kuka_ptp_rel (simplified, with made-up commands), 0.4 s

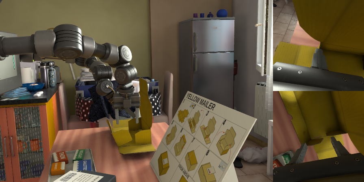R joints 95 7 -115 56 -63 24 55, 650 -115 116, 0 17 -99, 100 -1 0, 72. L joints 85 14 -110 82 -51 -42 153, 692 112 82, 68 2 -73, 3 -100 0, 0. Torso joints 789. Base. Camera 600 -1280 420, 8 99 -15, 100 -9 -4

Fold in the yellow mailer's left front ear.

R: PTP_REL {A1 -1.79, A2 -0.59, A3 -1.90, A4 -2.81, A5 1.61, A6 1.32, A7 -4.68}
L: GRIP(0.1)
